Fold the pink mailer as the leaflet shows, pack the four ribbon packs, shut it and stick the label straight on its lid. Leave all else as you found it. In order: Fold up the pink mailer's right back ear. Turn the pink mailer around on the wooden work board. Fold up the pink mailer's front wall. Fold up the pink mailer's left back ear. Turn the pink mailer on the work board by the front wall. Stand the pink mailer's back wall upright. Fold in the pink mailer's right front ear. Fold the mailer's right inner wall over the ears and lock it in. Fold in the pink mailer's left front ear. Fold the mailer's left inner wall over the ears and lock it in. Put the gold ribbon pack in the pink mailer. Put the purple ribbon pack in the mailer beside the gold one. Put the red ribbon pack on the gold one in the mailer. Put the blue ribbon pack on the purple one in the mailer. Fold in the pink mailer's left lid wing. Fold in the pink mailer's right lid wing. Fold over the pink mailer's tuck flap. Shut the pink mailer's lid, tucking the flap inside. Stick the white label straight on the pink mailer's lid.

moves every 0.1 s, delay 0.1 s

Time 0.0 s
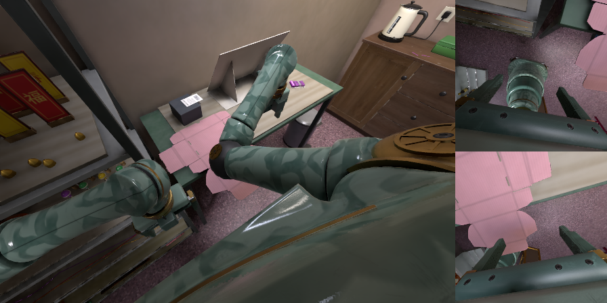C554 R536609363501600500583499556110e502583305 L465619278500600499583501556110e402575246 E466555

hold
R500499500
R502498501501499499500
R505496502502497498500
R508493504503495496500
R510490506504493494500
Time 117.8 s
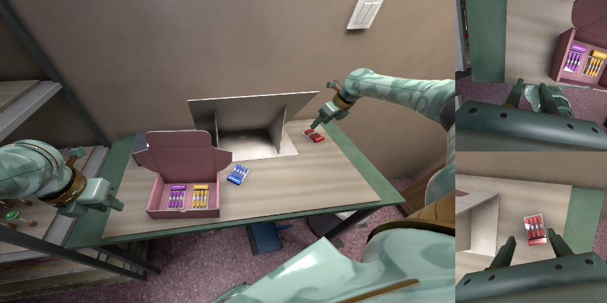C547 R602613396487596526589500545065e612541313 L426606298508599514600491503032e377539234 E473547

hold
R503514500
R506528501500501500500
R505530502
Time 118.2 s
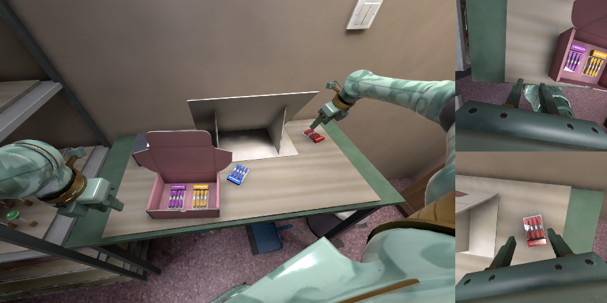C547 R602613397487596526589500545065e611542313 L426606298508599514600491503032e377539234 E473547

R503525502
R500520501
R499517501500501500500
R500511501
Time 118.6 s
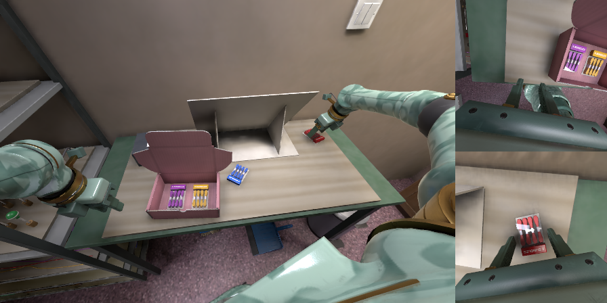C547 R604625397488596526590499544065e607546317 L426606298508599514600491503032e377539234 E473547

hold
hold
hold
hold
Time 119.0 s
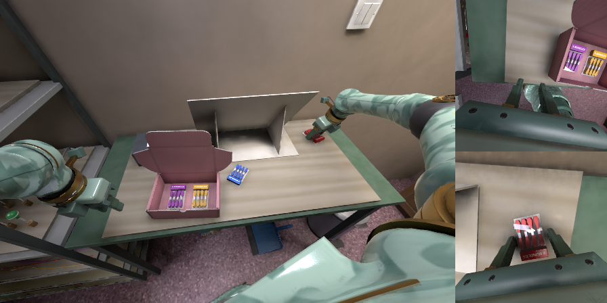C547 R604629398488596526590499544065e606548318 L426606298508599514600491503032e377539235 E473547

R500499500500500500497
R500499500500500500496
hold
R500500499500500500497
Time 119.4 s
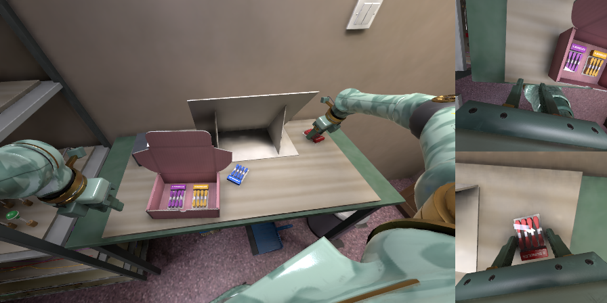C547 R604629398488596526590499544061e606548318 L426606298508599514600491503032e377539234 E473547

hold
R500499499500500500497
hold
R500499500500500500497
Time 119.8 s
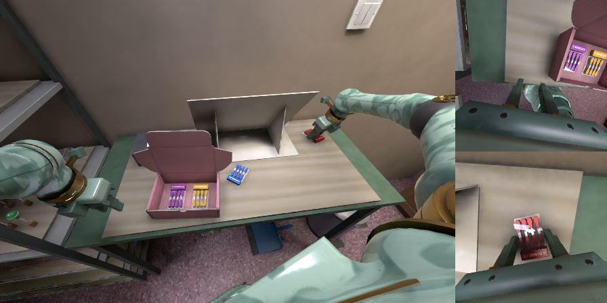C547 R603629398488596526590499544055e606548318 L426606298508599514600491503032e377539234 E473547

hold
hold
R500497499
R500485500
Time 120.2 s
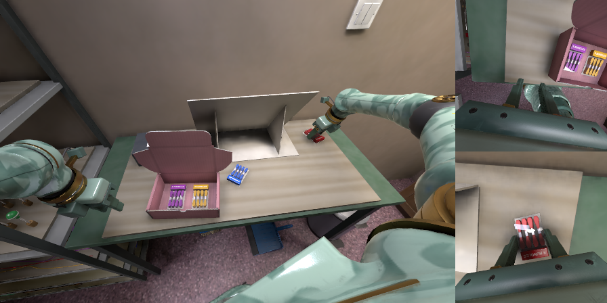C547 R603629398488596526590499544052e606548318 L426606298508599514600491503032e377539234 E473547

R501474500
R501479500
hold
R499499500
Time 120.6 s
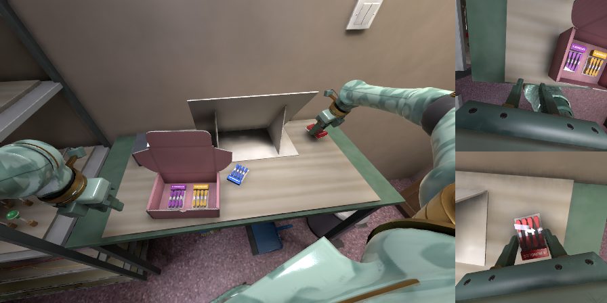C547 R604622398488596526590499543052e608545316 L426606298508599514600491503032e377539235 E473547

hold
R499497495499500499500
R492491475495501498500
R484484453490503498500
